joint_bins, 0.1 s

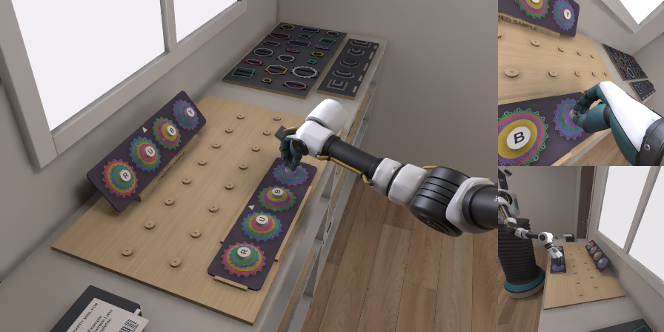R joints 27 43 57 20 -56 29, 488 -654 55, 2 -1 -100, 70 -72 2, 7, tips 15 34 125, 23 56 124, 6 57 124, -10 40 66, -21 39 59. Torso joints 382. Base. Camera 264 256 756, 28 -74 -61, -93 -37 2

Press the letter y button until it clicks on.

126 131 136 129 122 130 25 128 128 128 128 129 128 128 128 128 128 128 128 128 128 128 128 128 128 128
